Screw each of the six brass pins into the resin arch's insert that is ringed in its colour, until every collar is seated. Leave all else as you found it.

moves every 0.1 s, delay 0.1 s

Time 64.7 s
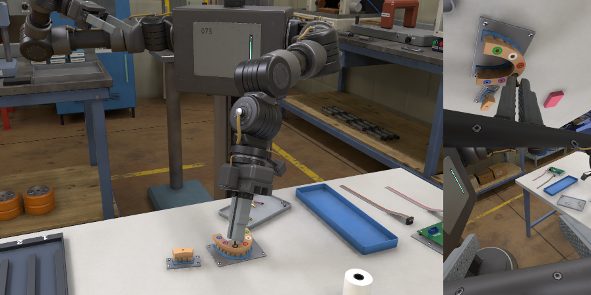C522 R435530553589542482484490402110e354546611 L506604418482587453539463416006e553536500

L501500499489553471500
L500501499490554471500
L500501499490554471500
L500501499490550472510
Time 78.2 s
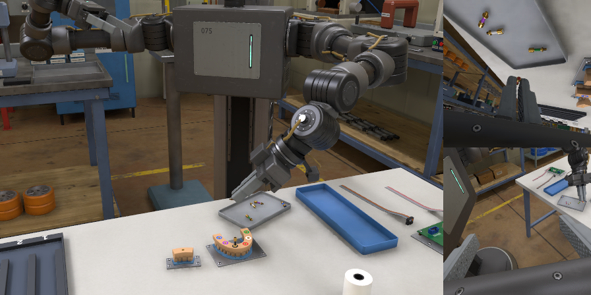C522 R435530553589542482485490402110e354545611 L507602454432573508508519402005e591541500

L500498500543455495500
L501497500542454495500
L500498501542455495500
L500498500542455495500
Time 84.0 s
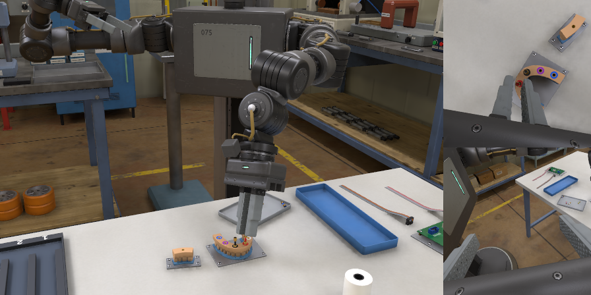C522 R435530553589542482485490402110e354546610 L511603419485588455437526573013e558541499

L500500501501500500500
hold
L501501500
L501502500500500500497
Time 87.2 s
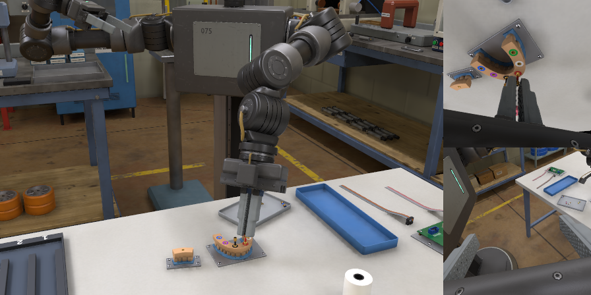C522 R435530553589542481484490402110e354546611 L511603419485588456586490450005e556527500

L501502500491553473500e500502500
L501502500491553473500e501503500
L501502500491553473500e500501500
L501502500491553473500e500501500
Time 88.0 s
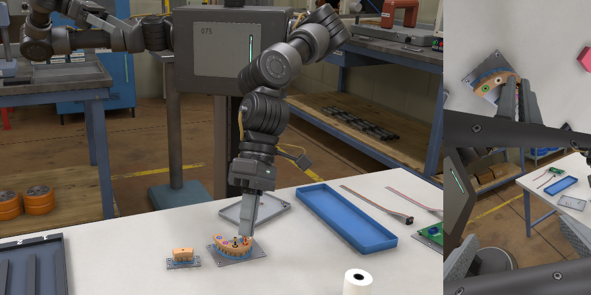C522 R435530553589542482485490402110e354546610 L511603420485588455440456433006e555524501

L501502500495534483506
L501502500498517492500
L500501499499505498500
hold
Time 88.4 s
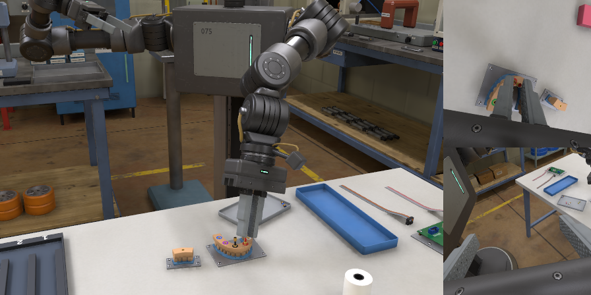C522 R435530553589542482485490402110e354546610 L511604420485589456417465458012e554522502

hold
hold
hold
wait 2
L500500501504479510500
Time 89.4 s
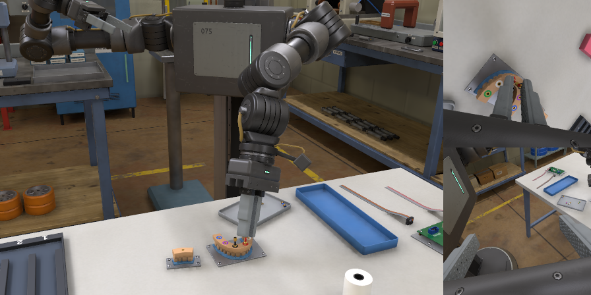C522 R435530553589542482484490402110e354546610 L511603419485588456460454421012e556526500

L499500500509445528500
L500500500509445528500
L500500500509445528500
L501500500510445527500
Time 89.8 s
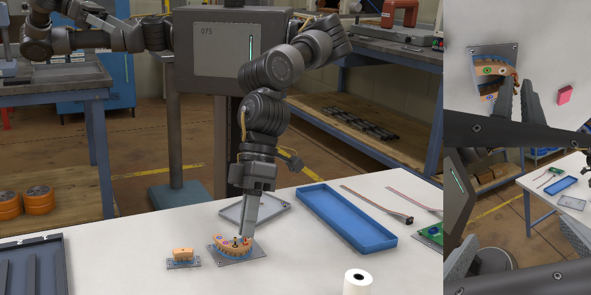C522 R435530553589542482484490402110e354546610 L511603419485588456531462413012e557530500

L500500500510445527500
L499500500509445527500
L500500500509445527500
L500500500509445528500
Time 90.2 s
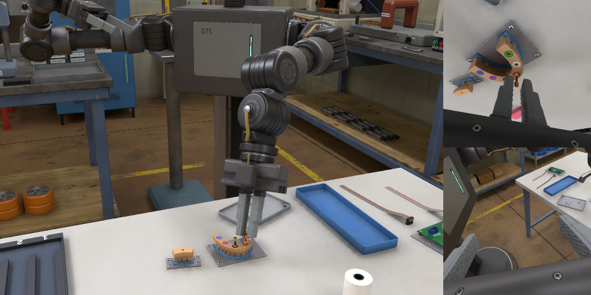C522 R435530553589542482485490402110e354546610 L511603419485589456594499466012e557536499

L501500500509445528500
L500500500509445527500
L500500500509445527500
L499500501509445528500
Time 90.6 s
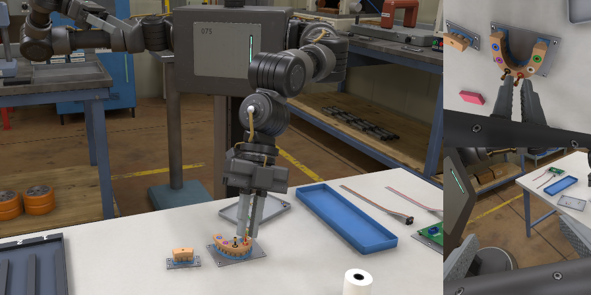C522 R435530553589542482485490402110e354546610 L511603419485588456591530530012e557539499

L500500500509445528500
L501500500510445528500
L500500500510444528500
L499500500509445527500
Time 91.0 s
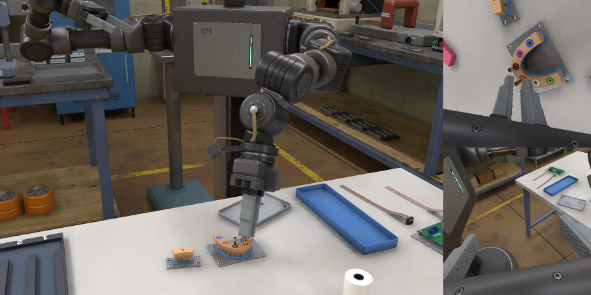C522 R435530553589542482485490402110e354546610 L511603419485588456531547583012e558543499

L500500500509445527500
L500500500509445527500
L500500500510445528500
L500500500509445528500
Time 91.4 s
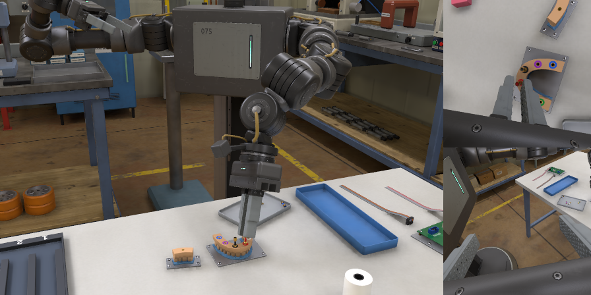C522 R435530553589542482485490402110e354546610 L511603419485588456443529577012e557547499

L501499500509445528500
L501500500509445527500
L500500500509445528500
L500500500509445528500
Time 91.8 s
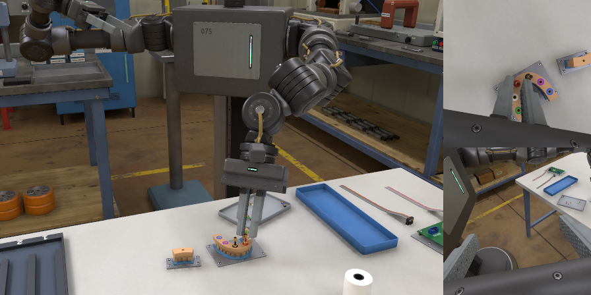C522 R435530553589542482485490402110e354546610 L511603419485588456402492517012e558552500

L500500500509445528500
L500500500510445527500
L500500500510445527500
L499500500509445527500
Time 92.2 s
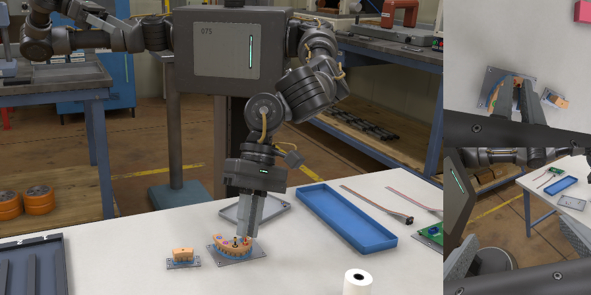C522 R435530553589542482485490402110e354546610 L511603419485589456425461446012e557556500

L500500500508449526497e497527506
L500500500505466517500
Le497516504
L500500500500498500497
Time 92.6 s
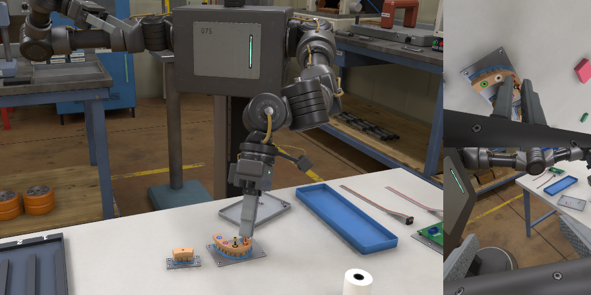C522 R435530553589542482485490402110e354546611 L511603419485589456478454414008e556563502

hold
hold
hold
hold
L500500500496521490500e501500500
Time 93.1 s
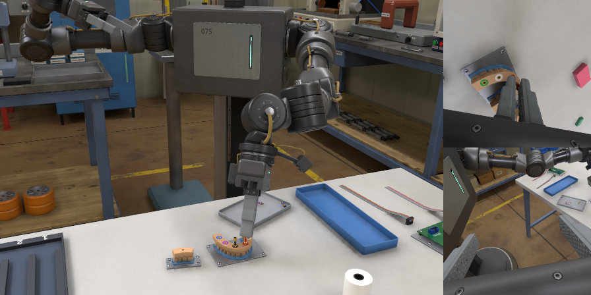C522 R435530553589542482485490402110e354546610 L511603419485589456479454414006e556564502

L500500500493541480500
L500500500491554474500
L500500500491555473500
L500500500491555472500
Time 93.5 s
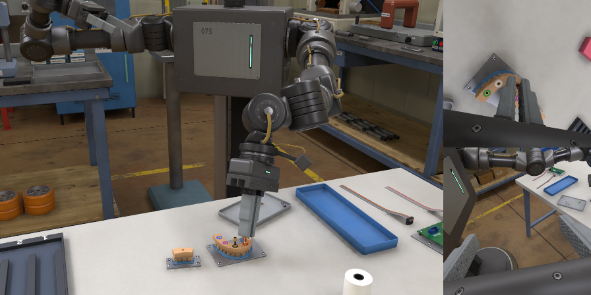C522 R435530553589542482485490402110e354546610 L511603419485588456429459442006e557560501

L500500500491555472500
L500501500491555473506
L501501501491555473506
L501501501491555473500
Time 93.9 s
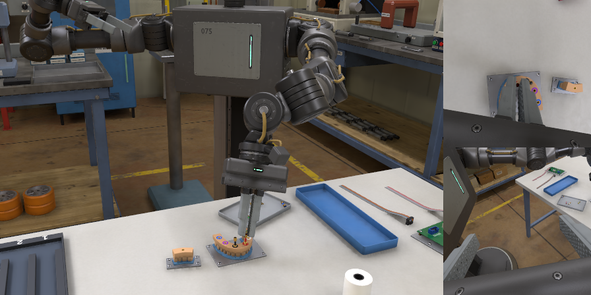C522 R435530553589542482484490402110e354546611 L511603419485588456401489512005e558555500

L501501500491555472506
L501501500491554472500
L501500500491554472500
L501500500491555472500
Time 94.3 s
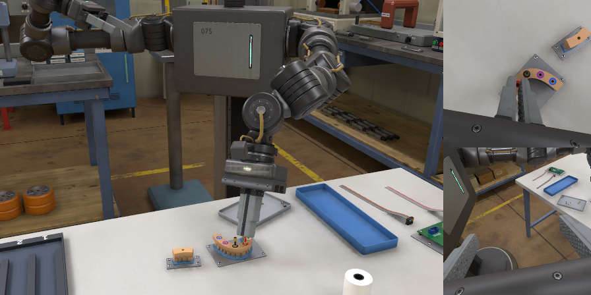C522 R435530553589542481484490402110e354546611 L511603419485588456438526574006e557550499

L501500500491555472500
L501501500490555473500
L501501499490555473500
L501501499490555472500
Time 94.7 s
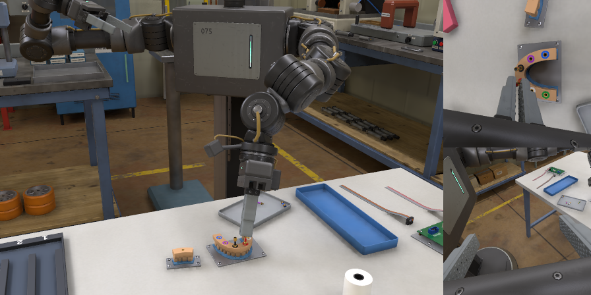C522 R435530553589542482485490402110e354546610 L511603420485589456504545589006e557547499

L501501499491554472500
L501501499491554472500
L501501500491555472500
L501501500490555473500
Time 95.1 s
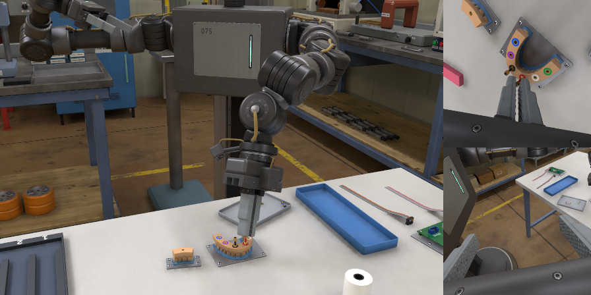C522 R435530553589542482485490402110e354546610 L511603420485589456576539553006e556544499

L501501500490555473500
L501501500491555473500
L500501500491555472500
L500501499491555472500
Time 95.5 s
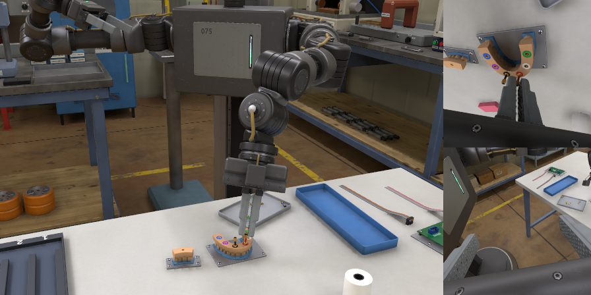C522 R435530553589542482485490402110e354546610 L511603420485588456598508481005e558541499

L501501499491555472500
L501501500491555472500
L500501499490555473500
L500501499490555473500e502484501
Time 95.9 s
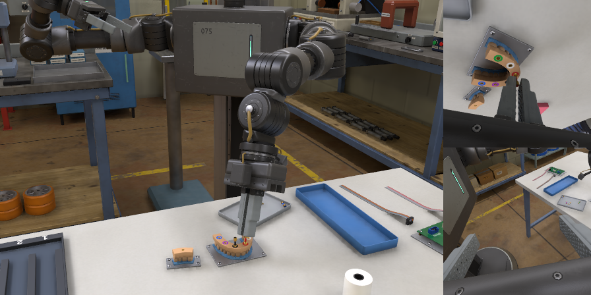C522 R435530553589542482484490402110e354546610 L511603420485589456556471422005e557537499

L500501499491554473500
L500501500490555472500
L500501500490555472500
L500502500491555473500
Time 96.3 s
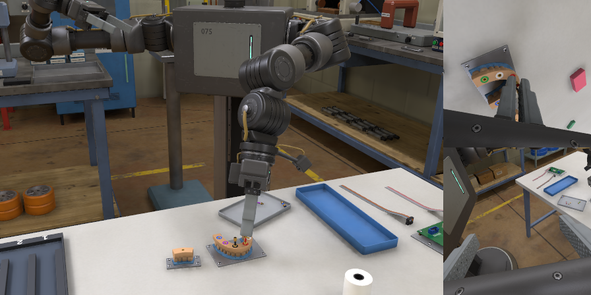C522 R435530553589542482485490402110e354546610 L511603420485589456478454414006e557531500

L500502500492551474510
L500502500494535482507
L500502500497518491500
hold
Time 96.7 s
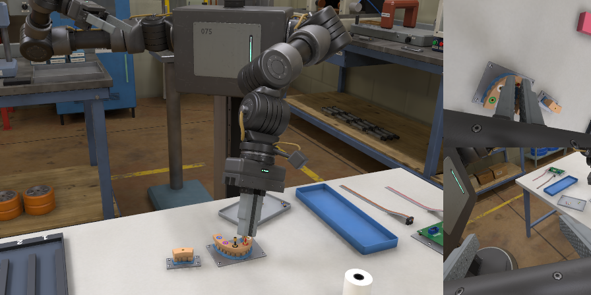C522 R435530553589542482484490402110e354546610 L511604420485588456418464456014e556526501

hold
hold
hold
L500500500
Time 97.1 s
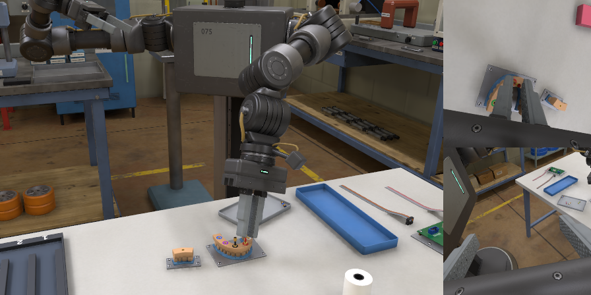C522 R435530553589542482485490402110e354546610 L511603419485588456416465458013e556526501

hold
hold
L500500500504479510500
L500500500507459520500
L500500500509447527500
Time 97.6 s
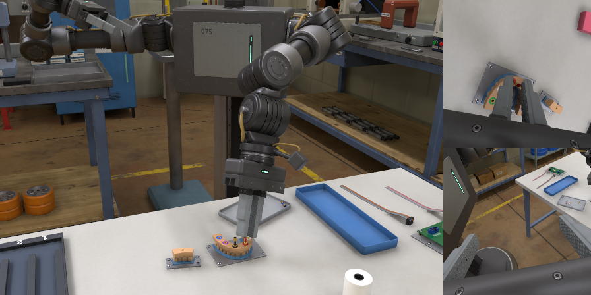C522 R435530553589542482484490402110e354546610 L511603419485589456427460444013e556527501

L500500500509445527500
L501500500509445528500
L500500501509445528500
L501500500509445527500
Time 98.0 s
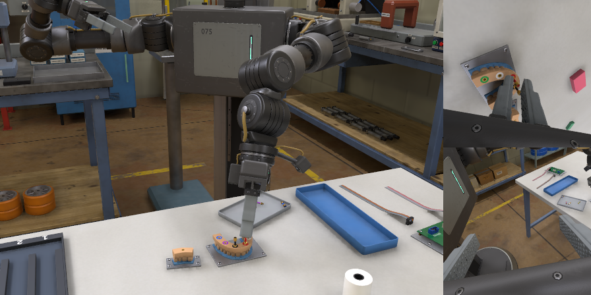C522 R435530553589542482484490402110e354546610 L511603419485588456500455411013e557532500

L499500500510445527500
L499500500510444528500
L500500500509445528500
L501500500509445527500
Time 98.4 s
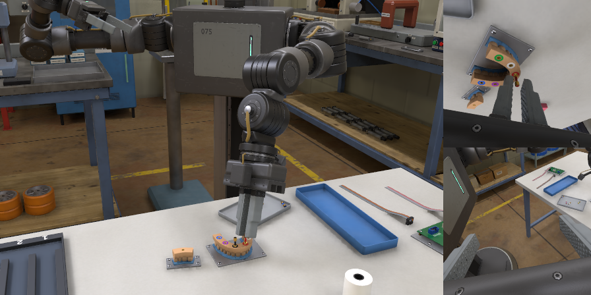C522 R435530553589542482484490402110e354546610 L511603419485589456580485442013e557537499

L501500500509445527500
L499500500509445527500
L500500500509445527500
L500500500509445528500
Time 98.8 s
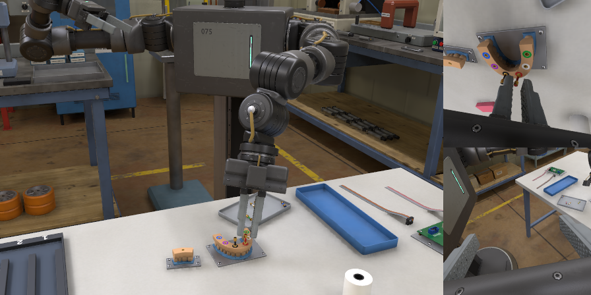C522 R435530553589542482485490402110e354546610 L511603419485588456598518502013e557540499

L500500500509445528500
L500500500509445527500
L500500501510445527500
L500500501510445527500
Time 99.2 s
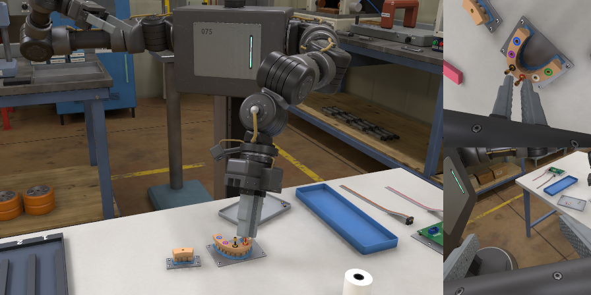C522 R435530553589542482485490402110e354546610 L511603419485589456550545574013e557544499

L500500500509446527500
L500500499509445527500
L501500500509444528500
L500500500509445528500
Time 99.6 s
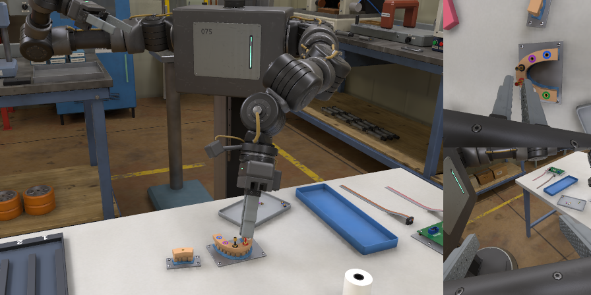C522 R435530553589542482485490402110e354546610 L511603419485589456481541589013e557547499

L500500500509445528500
L500500500509445527500
L500500500509444528500
L500500500509445528500
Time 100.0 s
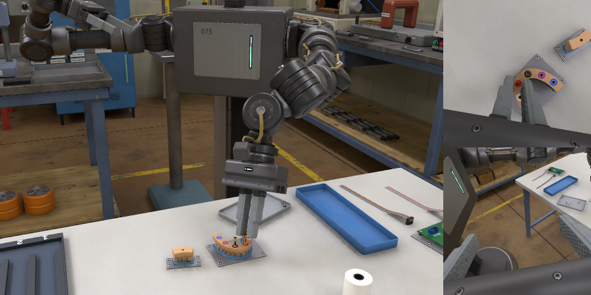C522 R435530553589542482484490402110e354546610 L511603419485588456410507544013e558552500

L500500500509445528500
L500500500510445527500e499509501
L500500501510445527500
L500500500509445527500
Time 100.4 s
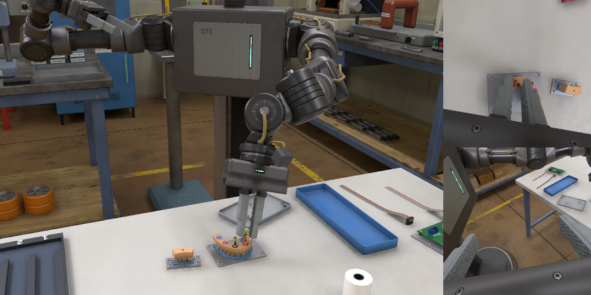C522 R435530553589542482485490402110e354546610 L511603419485589456405474480013e557556500

L500500500509445528500
L500500500509445528500
L500500500508448526497
L500500500505466516500e494517505
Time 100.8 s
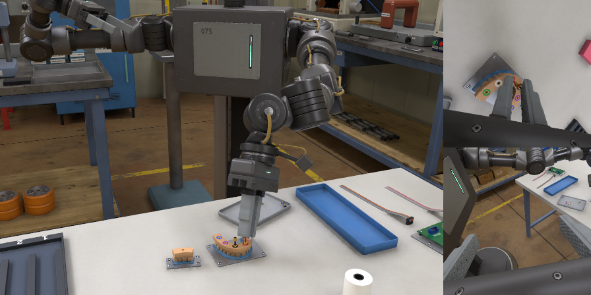C522 R435530553589542482485490402110e354546610 L511603419484589456458454422013e557561501

L500500500502487506497
L500500500500498501497
hold
hold
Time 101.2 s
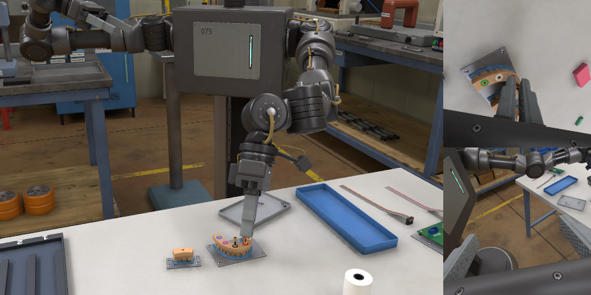C522 R435530553589542482485490402110e354546610 L511603419485588456480453414006e555566503

hold
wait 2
L500500500497521490500
L500500500493541479500
L500500500491554473500
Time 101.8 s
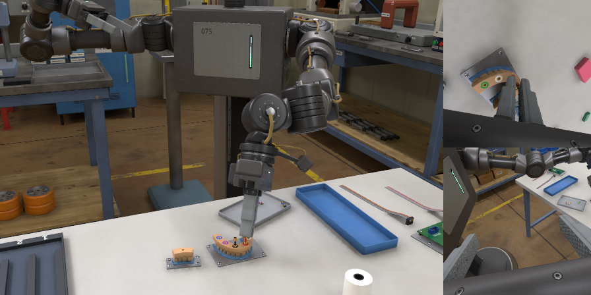C522 R435530553589542482485490402110e354546610 L511603419485588456453454424006e556563502

L500501500491555473500
L500501500491555473497
L500501500491555473500
L500501500491555472500
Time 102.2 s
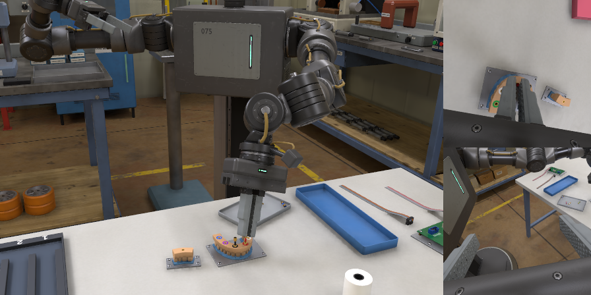C522 R435530553589542482484490402110e354546610 L511603419485588456404476484005e557557500

L500501500491555472506
L500502500491554473506
L501502500491554473500
L501501500491555472500
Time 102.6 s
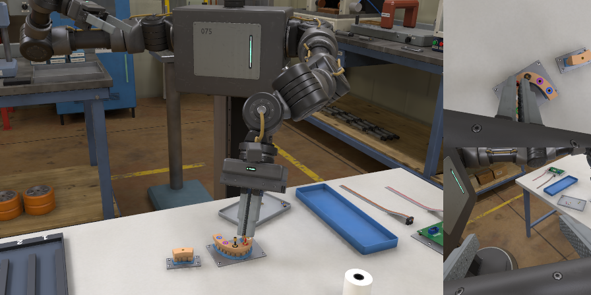C522 R435530553589542481484490402110e354546610 L511603419485588455412508547005e558553500

L501501500491555472500
L501501500491554472500
L501501500491554472500
L501501500491554472500
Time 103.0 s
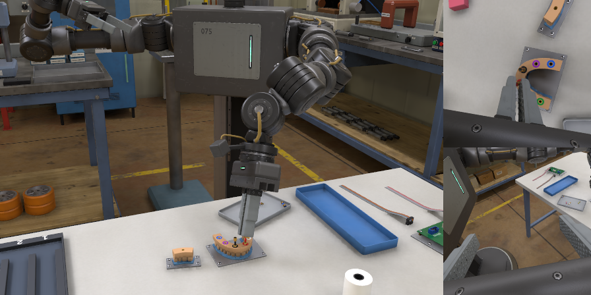C522 R435530553589542482484490402110e354546610 L511603420485588456484542589006e557548499

L501501499491555472500
L501501499491555473500
L501501499491555473500
L501501499490555473500
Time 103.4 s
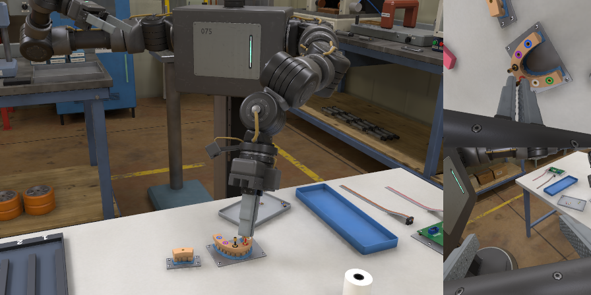C522 R435530553589542482485490402110e354546610 L511603420485589456561543566006e557545499

L501501500490555472500
L501501500490555473500
L500502500491555472500
L500502499491554472500
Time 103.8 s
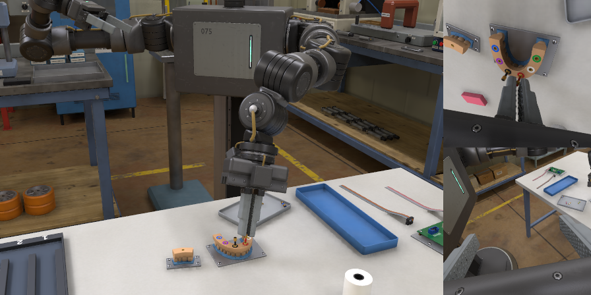C522 R435530553589542482485490402110e354546610 L511603420484588456597521508005e558542499

L500502500491554472500
L500501499491555473500
L501501499491555473500
L501501500491555473500
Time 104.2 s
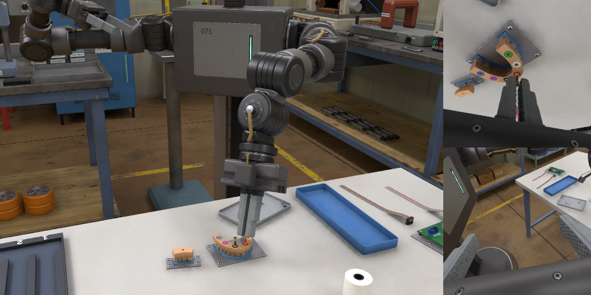C522 R435530553589542482485490402110e354546610 L511603420485589456572479433005e557538499

L501501500490554472500
L500501499490555472500
L500501499491555472500
L500501499491555472500
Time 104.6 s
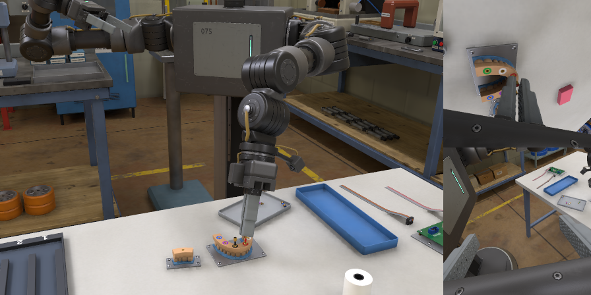C522 R435530553589542481485489402110e354546610 L511603420485589456499455411006e557534499

L500502500491554473500
L500502500492549476500
L500502500493544479500
L500502500494536482510
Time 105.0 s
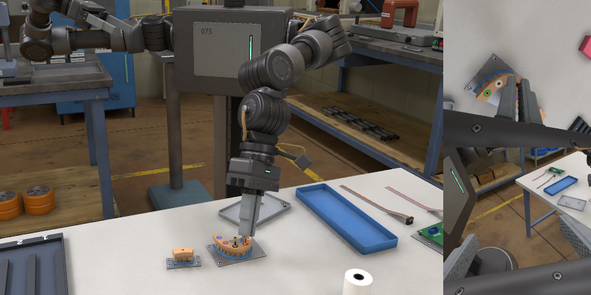C522 R435530553589542482485490402110e354546610 L511603419485588456432458440005e557529500

L500502500496523488507
L500502500498511494500
hold
hold
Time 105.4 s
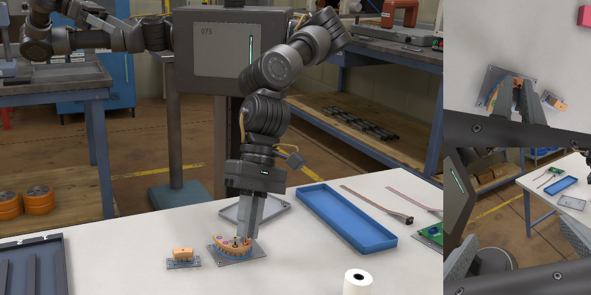C522 R435530553589542482485490402110e354546610 L512604419485588456416465458012e556527500

L499499501500500500500
hold
L500500500
hold
hold
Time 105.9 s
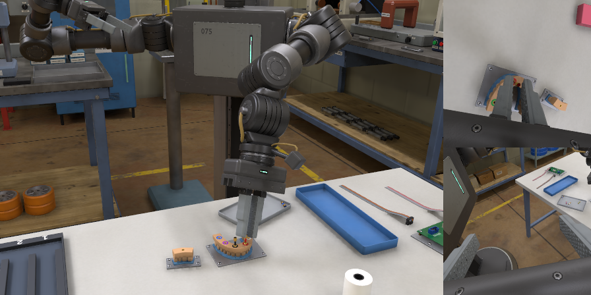C522 R435530553589542482485490402110e354546610 L511604419485588456416465458012e556526501

L500500500501497502500
L500500500503481510500
L500500500506462519500
L500500500508451524500
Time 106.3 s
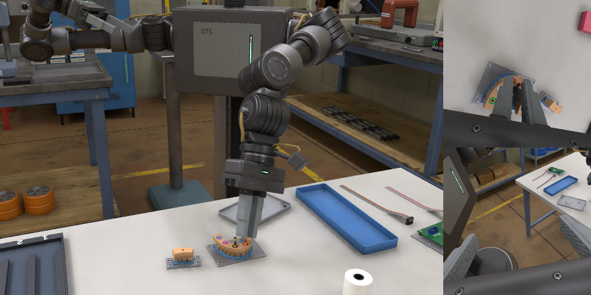C522 R435530553589542482484490402110e354546610 L511603419485588456433458439012e556528500

L500500500509448526500
L500500500509448526500
L501500500509448526500
L501500500509448526500
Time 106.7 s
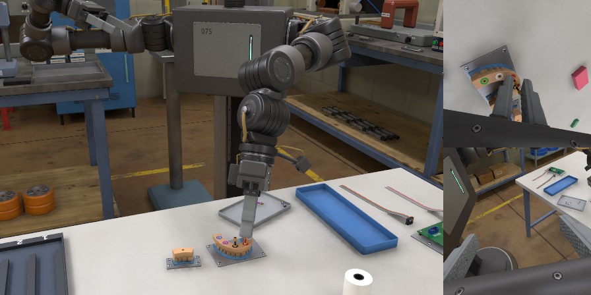C522 R435530553589542482484490402110e354546610 L511603419485588456504456410012e557532500

L501500500509448526500
L500500500509448526500
L500500500509448526500
L500500500508448526500
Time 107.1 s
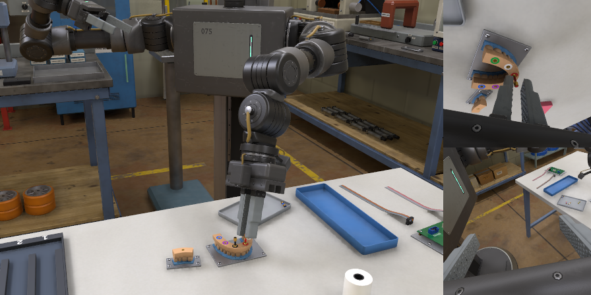C522 R435530553589542482485490402110e354546610 L511603419485589456573480435012e557537499

L500500500508448525500
L500500501509448525500
L499500501509448526500
L500500500509448526500
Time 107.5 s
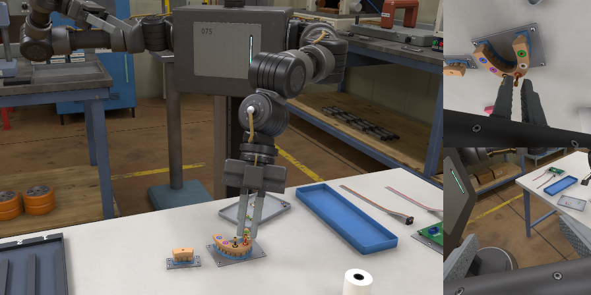C522 R435530553589542482485490402110e354546610 L511603420485589456599516497012e557540499

L501500500509448526500
L500500500509448526500
L500500500508448526500
L500500500508448526500
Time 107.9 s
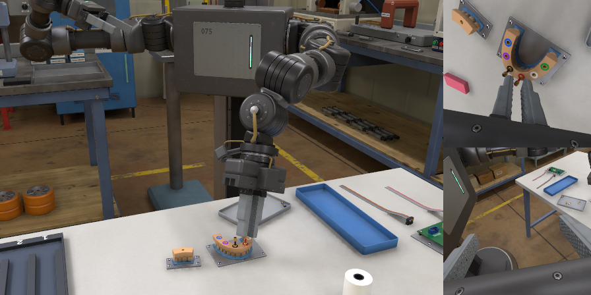C522 R435530553589542482485490402110e354546610 L511604419485589456566542562012e557544499

L500500500509448526500
L500500500509448526500
L500500500509448526500
L500500500509448526500
